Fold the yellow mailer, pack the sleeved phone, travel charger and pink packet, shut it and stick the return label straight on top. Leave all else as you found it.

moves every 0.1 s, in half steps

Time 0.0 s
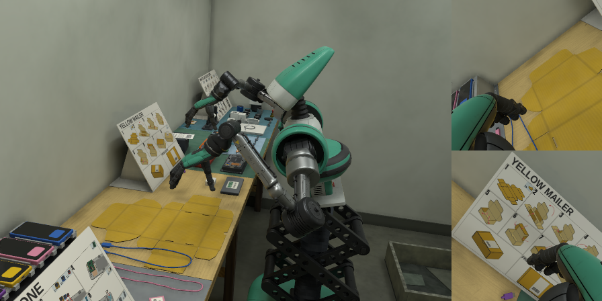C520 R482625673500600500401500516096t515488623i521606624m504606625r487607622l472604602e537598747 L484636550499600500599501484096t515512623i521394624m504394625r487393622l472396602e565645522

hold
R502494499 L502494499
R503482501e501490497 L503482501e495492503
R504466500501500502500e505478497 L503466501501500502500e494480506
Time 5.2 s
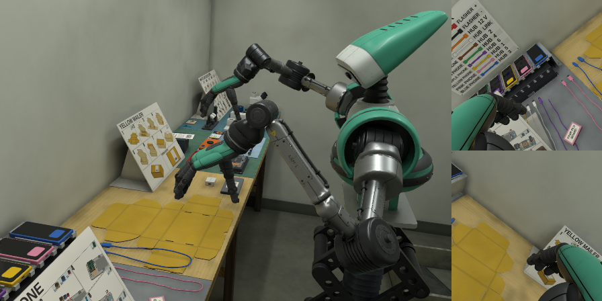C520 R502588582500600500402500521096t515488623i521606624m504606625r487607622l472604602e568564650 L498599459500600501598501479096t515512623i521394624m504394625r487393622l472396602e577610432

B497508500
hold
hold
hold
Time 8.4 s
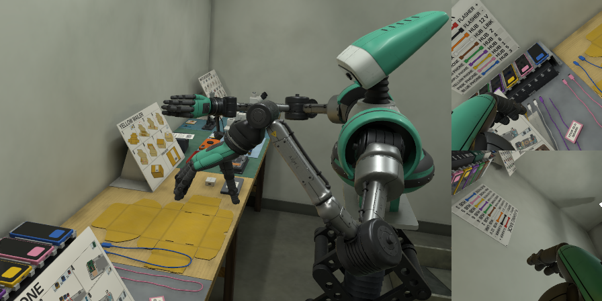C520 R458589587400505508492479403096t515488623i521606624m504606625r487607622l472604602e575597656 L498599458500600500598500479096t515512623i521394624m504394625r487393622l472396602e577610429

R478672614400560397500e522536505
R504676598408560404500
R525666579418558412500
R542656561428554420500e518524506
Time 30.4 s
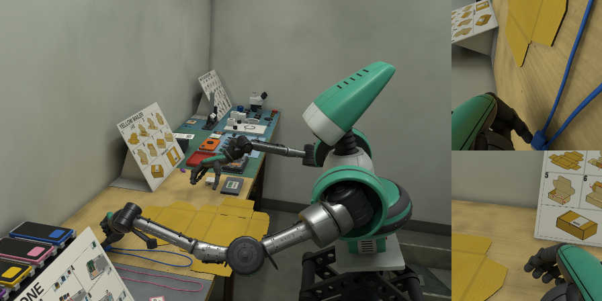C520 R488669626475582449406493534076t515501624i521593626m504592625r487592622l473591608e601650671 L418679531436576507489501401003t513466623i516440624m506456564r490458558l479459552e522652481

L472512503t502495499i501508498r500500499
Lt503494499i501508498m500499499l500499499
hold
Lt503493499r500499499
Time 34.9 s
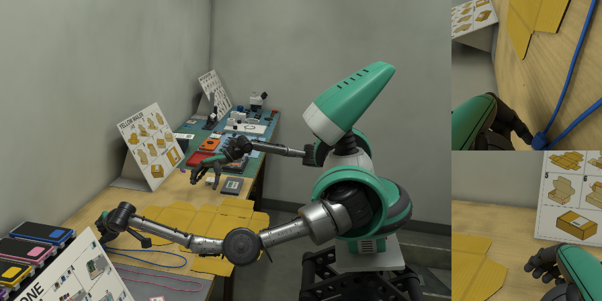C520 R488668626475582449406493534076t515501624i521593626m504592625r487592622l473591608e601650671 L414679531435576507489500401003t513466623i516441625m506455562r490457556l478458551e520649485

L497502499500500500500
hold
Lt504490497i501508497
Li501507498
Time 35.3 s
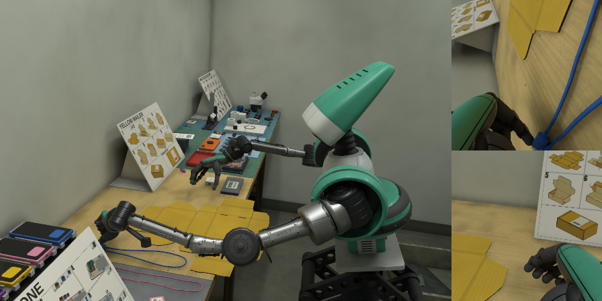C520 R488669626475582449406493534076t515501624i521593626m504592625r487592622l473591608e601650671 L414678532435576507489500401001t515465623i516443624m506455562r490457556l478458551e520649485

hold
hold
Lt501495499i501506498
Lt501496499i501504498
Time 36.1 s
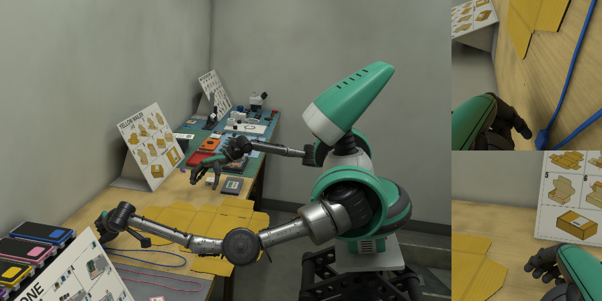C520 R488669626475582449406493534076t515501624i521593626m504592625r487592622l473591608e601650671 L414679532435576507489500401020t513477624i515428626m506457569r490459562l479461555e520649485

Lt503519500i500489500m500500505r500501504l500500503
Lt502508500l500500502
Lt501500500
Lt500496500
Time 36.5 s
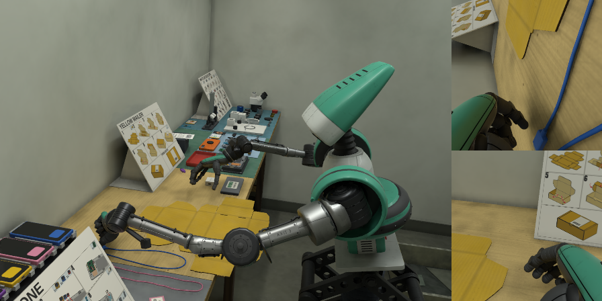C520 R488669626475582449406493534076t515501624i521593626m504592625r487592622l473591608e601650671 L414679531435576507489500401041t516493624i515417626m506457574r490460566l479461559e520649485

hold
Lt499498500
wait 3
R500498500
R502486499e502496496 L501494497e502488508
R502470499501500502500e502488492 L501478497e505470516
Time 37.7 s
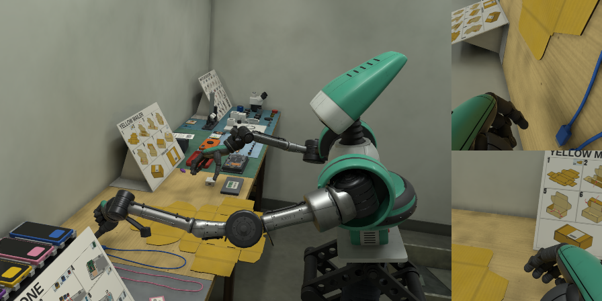C520 R488657626474582449406492534076t515501624i521593626m504592625r487592622l473591608e602644668 L414668531435576507489501401038t515490624i515417626m506457574r490460566l479461559e521636490

R499456498e502466487 L500456500500498500500e506426522
R500460500e502464487 L500454500e505424520
R500460500e503464489 L503442501499500503500e507426515
R500462500e503464489 L504432500500500504500e509432506
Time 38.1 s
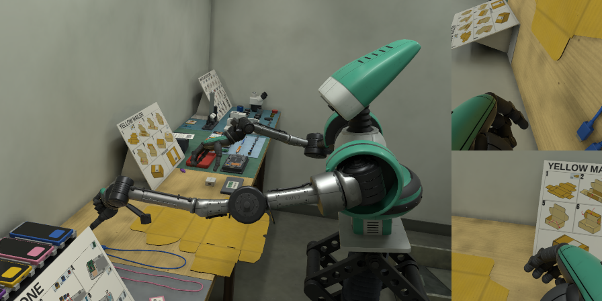C520 R488648626474582449406492534076t515501624i521593626m504592625r487592622l473591608e602637666 L414658531435575507490501401038t515490624i515417626m506457574r490460566l479461559e522621493

R500460500e502462487 L504422500500500504500e511434503
R500456500e502462487 L504416500500500504500e511436498
R500460500e502464487 L504420500500500504500e511440498
R500462500e502464487 L503426498501500506500e509442499
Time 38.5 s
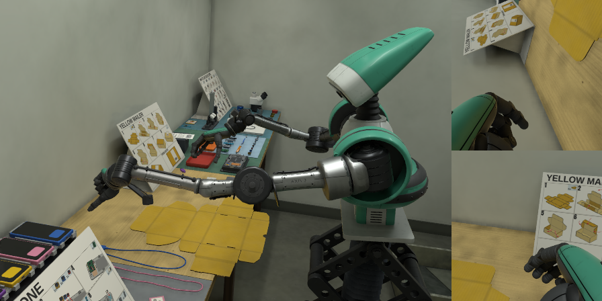C520 R488640626474582449406492534076t515501624i521593626m504592625r487592622l473591608e602629664 L415642531432573507490501401038t515490624i515417626m506457574r490460566l479461559e524608493

R500460500e502464487 L504426500e510440501
R500460500e499466487 L504426500500500504500e509440499
R500470500e501468486 L504440500500500504500e509438504
R500484500e502478487 L503464498e507448507
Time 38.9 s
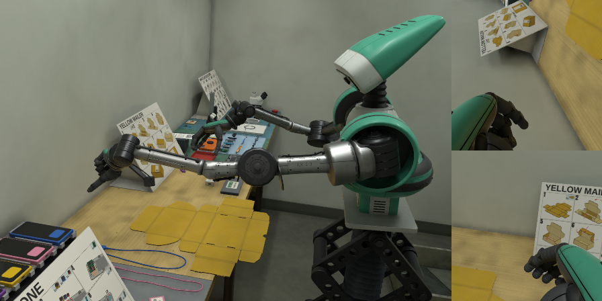C520 R488632626475582449406492534076t515501624i521593626m504592625r487592622l473591608e602622661 L415628531430571508490501401038t515490624i515417626m506457574r490460566l479461559e526595494

R500496500499500498500e499492491 Le503472505
hold
hold
hold
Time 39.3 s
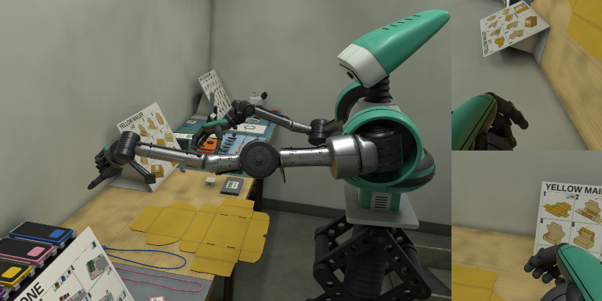C520 R488633626475582448406493534076t515501624i521593626m504592625r487592622l473591608e603621660 L415626531429570508490501401038t515490624i515417626m506457574r490460566l479461559e527592494

hold
R500502500 L515502505503496498500
R498510501 L531508512507492496500
R497516499 L542516514506488494500
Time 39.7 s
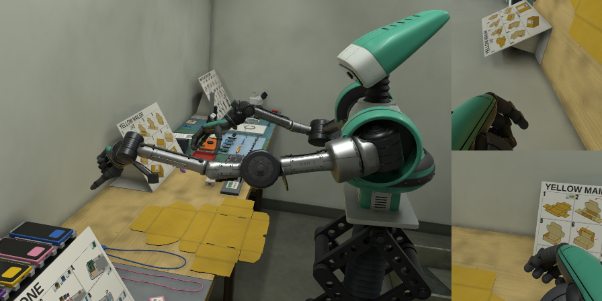C520 R488633626475582448406493534076t515501624i521593626m504592625r487592622l473591608e603622659 L418627532430571508493503400038t515490624i515417626m506457574r490460566l479461559e528600491

R496516500499500503500 L542514514506488494500
R496520500 L552520520509486492500
R494528501 L571526527513482490500
R493536500498500501500 L587532531514478489500
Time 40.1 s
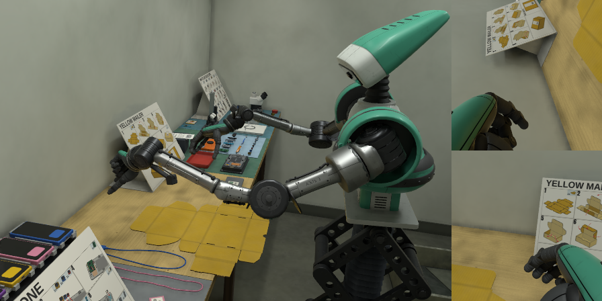C520 R486638626474581448406492534076t515501624i521593626m504592625r487592622l473591608e603623658 L429632535434575504504509400038t515490624i515417626m506457574r490460566l479461559e536616483

R491540501497502502500 L595532533516476488500
R491538501 L595532533518474487500
R491538501497500502500 L594534534517474485500
R491538501497500502500 L594534534515476486500
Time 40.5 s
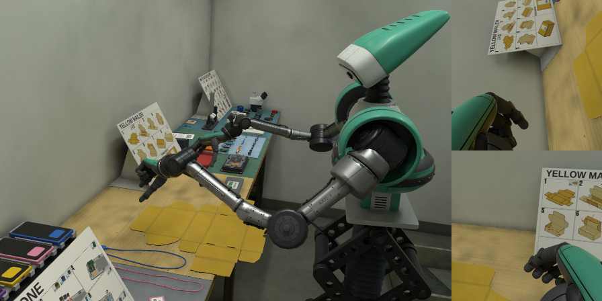C520 R484646626473580446406492534076t515501624i521593626m504592625r488592622l473591608e603626656 L448639542440580502522519404038t515490624i515417626m506457574r490460566l479461559e548631477

R491540501498500504500 L594534534515476486500
R491538501 L595534533515474486500e567558510
R492538502499500503500 L595534533515474486500e573556519
R492538502497502502500 L595534533515474486500
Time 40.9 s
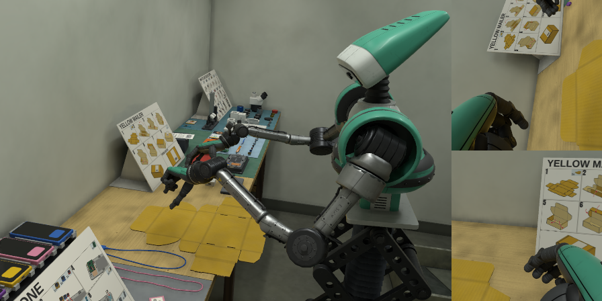C520 R482654627472579445406491534076t515501624i521593626m504592625r487592622l473591608e603629654 L468647548448585501541526412038t515490624i515417626m506457574r490460566l479461559e562643478

R491536501 L593534532515476486500
R491536501497500502500 L593536532515476486500
R488532500 L593534532515474486500
R488530500496500505500 L594534531515474486500e575524515
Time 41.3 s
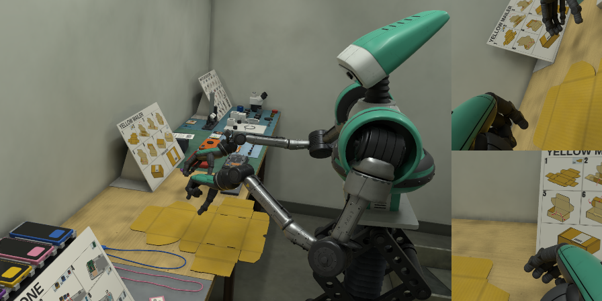C520 R480662627471577443407490535076t515501624i521593626m504592625r487592622l473591608e602631652 L487654555456590502558530424038t515490624i515417626m506457574r490460566l479461559e579651483

R488526503493502507500 L594534531514474484500e564514498
R488526503489502509500 L594536531514476484500e559510492
R483524503489502509500 L594536531515476486500e554506493
R483526503489502509500 L594538531515476486500e550504490
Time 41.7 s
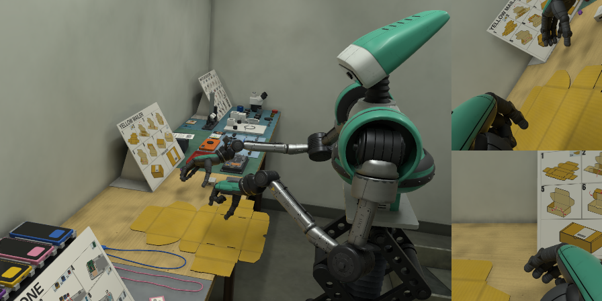C520 R478666627467572439407488536076t515501624i521593626m504592625r488592622l473591608e601633649 L504660560464593504572531437038t515490624i515417626m506457574r490460566l479461559e592653483

R482520502489502509500 L594536531515474486500e552502496
R483520503489502509500 L594536531515474486500e553502503
R483520503487502510500 L594536531515474486500e550500502
R487516501489502509500 L577528526512480488500e533498501
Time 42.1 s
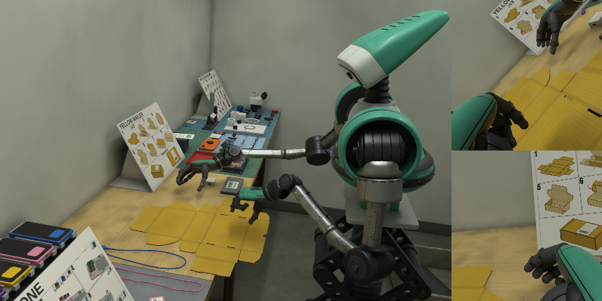C520 R474671627462565434409485538076t515501624i521593626m504592625r488592622l473591608e598636644 L523668567471595509584530455038t515490624i515417626m506457574r490460566l479461559e602654482

R493508500 L542514514e514498501
Le502500499
L500502500
hold
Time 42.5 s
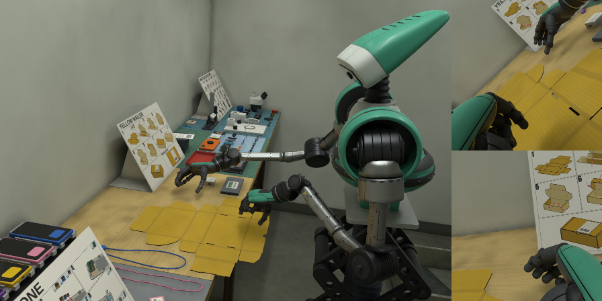C520 R473672627460562432409484539076t515501624i521593626m504592625r488592622l473591608e597637642 L531671570474596511588528462038t515490624i515417626m506457574r490460566l479461559e604653482

hold
hold
Lt503498500i500497500m500500501
Lt527484499i501486498m499499515r500499503l500501501
L500498500t550460488i505462490m498476543r498494531l500501513
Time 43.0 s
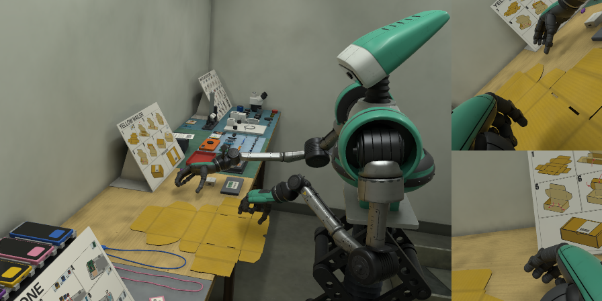C520 R473672627460562432409484539076t515501624i521593626m504592625r488592622l473591608e597637643 L531671570475596510588528462035t531483625i516408625m506457583r491460568l479461560e604653482

Lt551439470i508454481m497425546r494456554l493483538
Lt524429456i509460477m499394512r490407535l483441540
Lt493440459i507476481m500414485r492406504l478420513
Lt484465476r498438479l486435489
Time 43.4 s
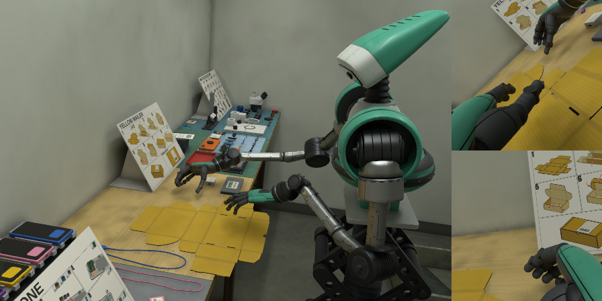C520 R473672627460562432409484539076t515501624i521593626m504592625r488592622l473591608e597637643 L531671570475596511588528462033t567404578i525360601m504352608r481369610l460396600e604653482

Lt486485491i502494494m501490490r502479484
Lt493496499m500498497r502492492l502492492
Ll501496496e489500493
Lm500499499e464498480
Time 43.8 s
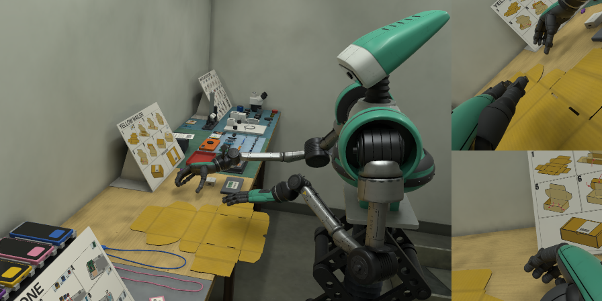C520 R473672627460562432409484539076t515501624i521593626m504592625r488592622l473591608e597637643 L531671570474596510588528462029t557396574i526357597m504347602r482356598l460378586e603653482

Lt501500500e442496470
L499500498502500499500e434492468
R498500501 L499508498e442490470
R494502501496500505500 L500532500503500505500t499500500e472490473
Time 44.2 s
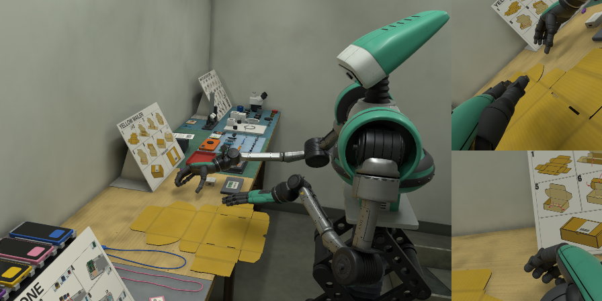C520 R472672627460562432409484539076t515501624i521593626m504592625r488592622l473591608e597637643 L531672570474596511588528462030t558397574i526357597m504347602r482355598l460377585e592652476

R489504502491502508500 L498556501505500511500e500492477
R488506503487502510500 L498568501507500515500e516496481
R488506503487502510500 L498568501507500515500e518498487
R488506503488502512500 L498566501507500515500t497499500
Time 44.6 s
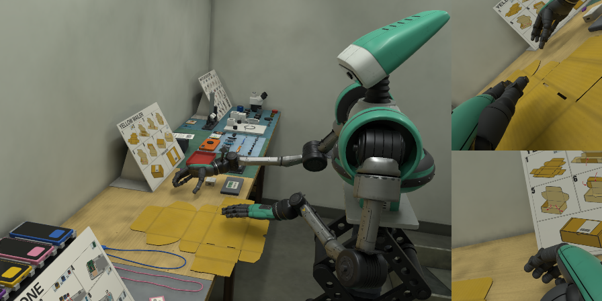C520 R470673628455553428411481541076t515501624i521593626m504592625r488592622l473591608e594639638 L530685570465592515585538464030t557397574i527357597m504347602r482355598l460377585e593651472

R488506503488502512500 L498562501506500513500t499500500
R488506503487502510500 L498550501505500509500t501500500
R488506503487502510500 L499540503504502507500t501500500
R486506504487502510500 L498534501504502507500
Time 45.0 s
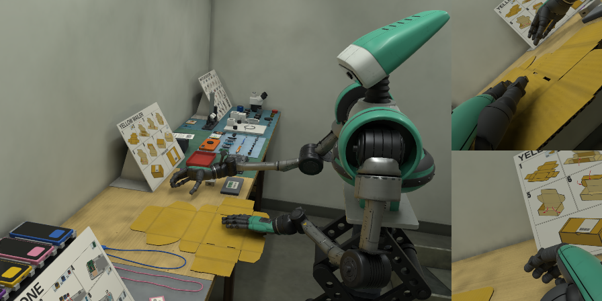C520 R467674628451544425413478544076t515501624i521593626m504592625r488592622l473591608e590640632 L529694571459590517582544465030t557396574i527357597m504347602r482355598l460377585e595651472

R488506503489502509500 L498532501504500510500
R493504500494500506500 L492524502504498518500
L488518503505500527500
L488514503506500534500
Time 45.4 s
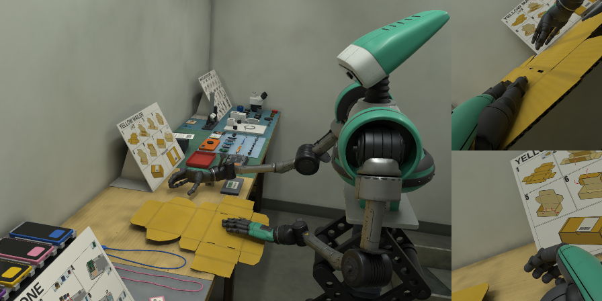C520 R466675628449538423414476545076t515501624i521593626m504592625r488592622l473591608e586639629 L526700571446582520575557466029t556396574i527357597m504347602r482355598l460377585e597652474

R500498500 L486514504506500534500
L486512504507502531500t499500500
R498500492 L488508503505502523500
R492500465498500501500 L494502501503500512500
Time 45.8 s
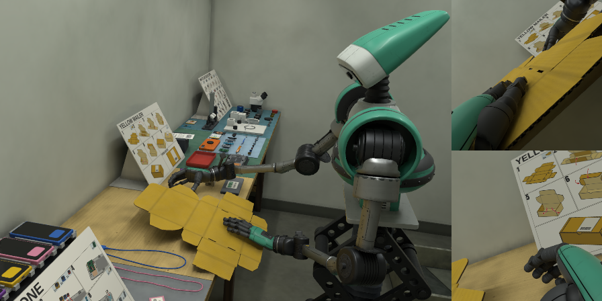C520 R465675627449538423414476545076t515501624i521593626m504592625r488592622l473591608e586639628 L523701572432569524562572469029t555396574i527357597m504347602r482355598l460377585e594652477

R487500437497498502500 L498500501t500500501
R485502422497496502500 Lt499500501
R483502419 Lt500500501
R483502419499496503500e491506470
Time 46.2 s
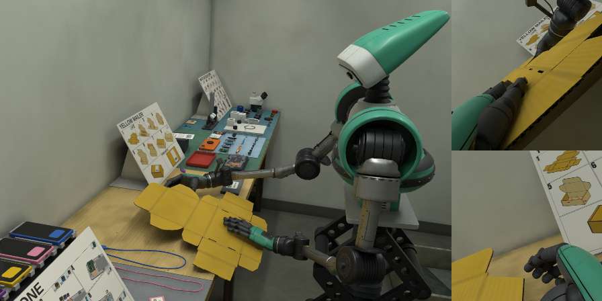C520 R463675614450536421413476544076t515501624i521593626m504592625r488592622l473591608e585641622 L523701572431569524562572469029t555396575i527357597m504347602r482355598l460377585e594653477

R484500428498496504500 L500498500499500498500
R490494457 L503496498498500489500t501500500
R496490482498498501500 L510492496495500480500
R502488499498498501500 L514490496492500472500t501500499
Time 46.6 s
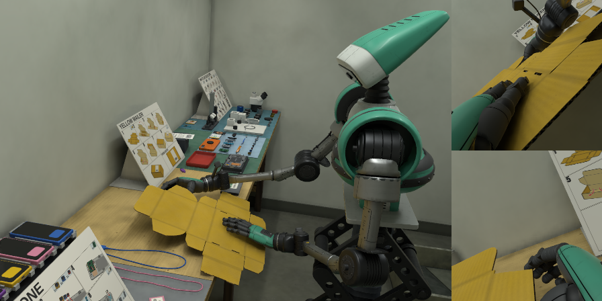C520 R461674604451534420413475542076t515501624i521593626m504592625r488592622l473591608e584642618 L525700571438575522568565468031t557397575i527356596m504346601r482355597l460377585e596652476

R501488502 L514488496492500467500e516496488
R501488502498498501500 L514488496491498466500e508498490
R498488501498498501500 L514488496491498466500t499500500m500502503
R497488499 L513490494490500464500m500503504
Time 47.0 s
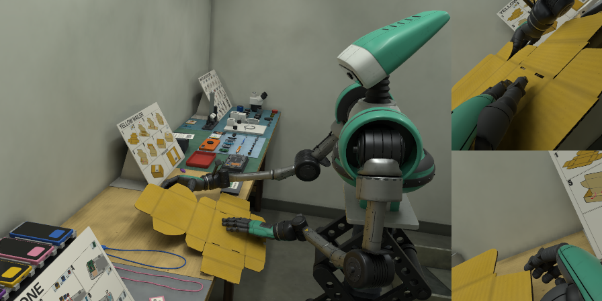C520 R461672604452532419413475542076t514501624i521593626m504592625r488592622l473591608e584642619 L529698571456588517581547465032t556396574i527355595m504343598r482353595l460377585e598652474

R497486499498498501500t501500500 L511494495489500462500i500502502m500504505r500502503
R499488498t501500500 L509496495487500463500m500506507
R498488501498498501500 L507502496485500464500i500503503r500504505
L505506497487500475500i500503504m500508509r500503504
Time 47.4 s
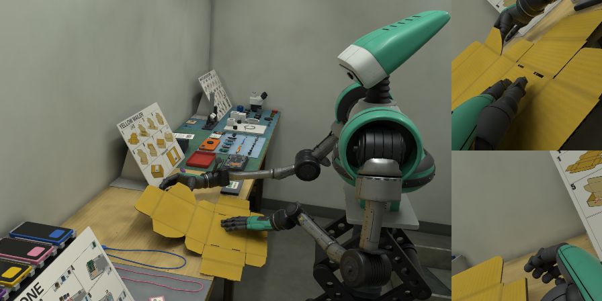C520 R461669604453531418412474541076t513501624i521593626m504592625r488592622l473591608e584642620 L531695570475596511588528462033t555396574i526355594m504342596r482352594l460377585e596652474

Rt502500500 Lr500504505
Lr501504505
Li501505506
Rt503501501 L501516497m501508510r501504505
R500490493498490497500t504501501 Lm501509510
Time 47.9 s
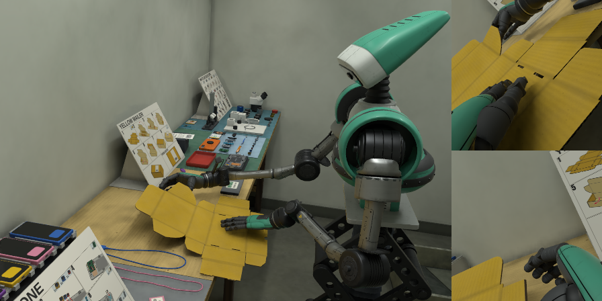C520 R461669604453531418412474541077t513501624i521593626m504592625r488592622l473591608e584641620 L531695570475596511588527462032t555396574i526355595m504343597r482353595l460377585e596652475

R504476483500476496500 Lm501510511r501505505
R509466476499466494500 Li501505506m501511512
R516462472499462494500t505500500 Lr502505506
R523462469502466492500 Lm502510512r502507507
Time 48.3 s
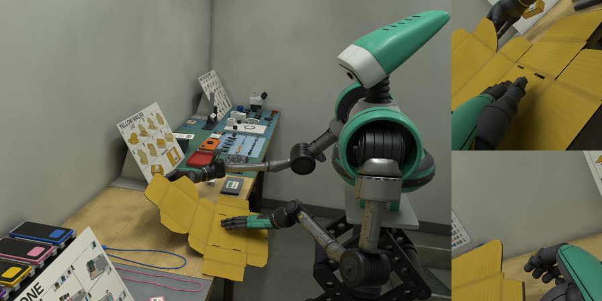C520 R464662598474531408404477519075t513502625i521593626m504592625r488592622l473592608e580637624 L531694570474596511588528462031t555396574i526356596m503344598r482354596l460377585e596652475

R530462472505470490500 Li501505505m502511512r502507507
R539466472509472488500t506499500 Li501505505m502512513
R544468473509474488500 Lr502507507
R552474473513478490500e530498541 Li501504504m502512512r502505506
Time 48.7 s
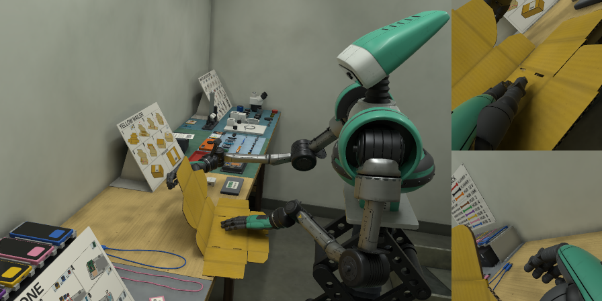C520 R472656593493537407401483501075t516502625i521593626m504592625r488592622l473592608e582636630 L531695570475596511588528462030t555396574i527357597m504346601r482356598l460377585e596652475

R556480473516484492500e538500543 L503518498495500489500
R559488471520488495500t502498500e542502542 Li501503503
R558496472522490494500
R554510474526496493500 Lm502511511r501504504
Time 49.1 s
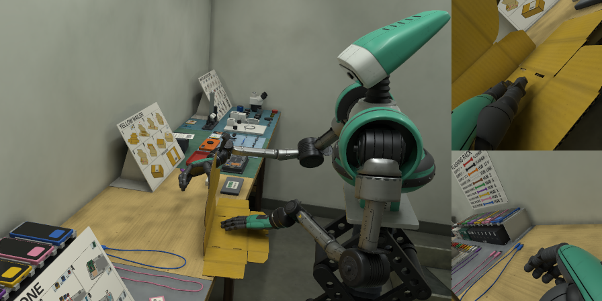C520 R485654587504551414401489489075t518502625i521593626m504592625r488592622l473592608e590636639 L531695570475596511588527462029t555396574i527357598m504346602r483356599l460377585e596652475

R554520477530502496500t500498499
R551530480534506498500 Li501502502
R546540483536510497500t498497499 Lr501503503
R537546487535514495500 Li500502502
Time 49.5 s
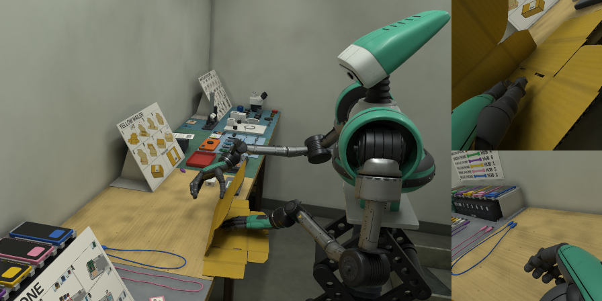C520 R495661584501571429400494493075t518502624i521593626m504592625r488592622l473592608e598635646 L531695570475596511589527462030t555396574i527357597m504346601r483356598l460377585e596652475

R528552488534516498500t497497500 L503518498
R520554490534514498500t496497500 Lm502512512
R515556491534514498500 Li500503503
R498536497516508500500t496497500 Lr501503503
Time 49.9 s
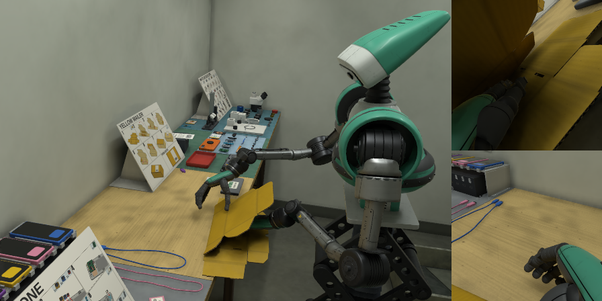C520 R499670583495584447400496502078t517499624i521593626m504592625r488592622l473592608e602636646 L531695570475596511589527462030t555396574i527357597m504346601r483356598l460377585e596652475

R480514505491498501500 Lm502513512
R463504513471492502500t495501500 Li500503504
R454496521463492504500t494504500
R451494528462494507500t492509501 Li500503503
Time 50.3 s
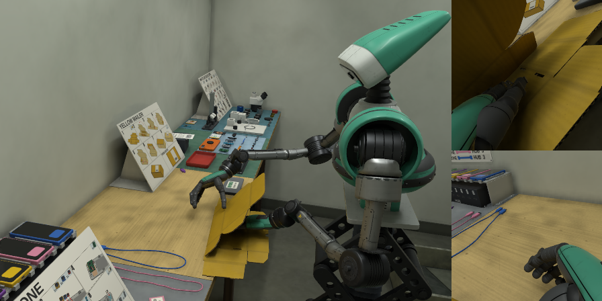C520 R493669584499572431400497498085t523492623i521593626m504592625r488592622l473592608e598635646 L531695570475596511589527462030t555396574i527357598m504346601r483356598l460377585e595652475

R448500534463494509500t488512501 Li500502502r500503504
R448508541466498509500t486513501
R446512554470502512500t485511500 Lm501513513r500502503
R454500566480506510500
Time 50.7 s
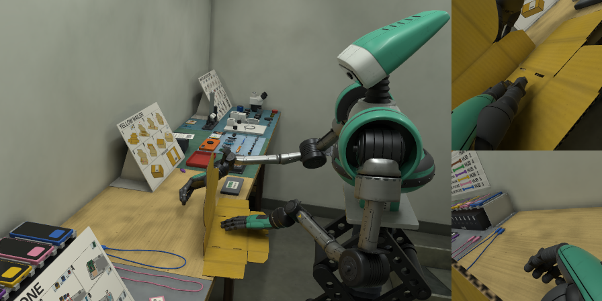C520 R483669592497555416400491498072t510505624i521593626m504592625r488592622l473592608e593637639 L531695570475596511589527462030t555396574i527357597m504346601r482356598l460377585e596652475

R463496586491510505500t501499500
R479492600501516502500t504496501 Lr501503503
R495488606509522499500t505496501 Li500502502
R509486607512526497500 Lm502514513
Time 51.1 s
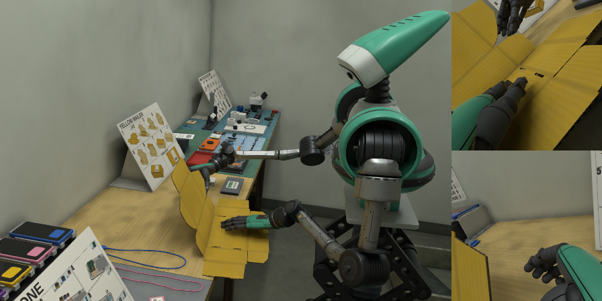C520 R479668612486557419401490510076t514502625i521593626m504592625r488592622l473593608e592635642 L531695570475596511588527462030t555396574i527357597m504346601r482356598l460377585e596652475

R514484607514526496500t502499500e543478556 Li500501502m502514513r501502502
R511488580512520497500 Li500502503
R505494539 Li500501502
Li500502502m502514514r501502502
